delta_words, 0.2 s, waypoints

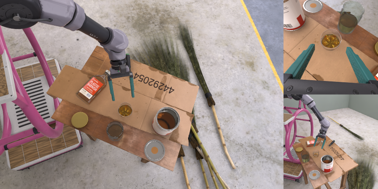R -6 813 332, 16 71 -69, -97 0 -23, 80. Camera 1624, 9 92 39, 100 -10 0

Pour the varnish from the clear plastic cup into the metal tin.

R down 1 near 1
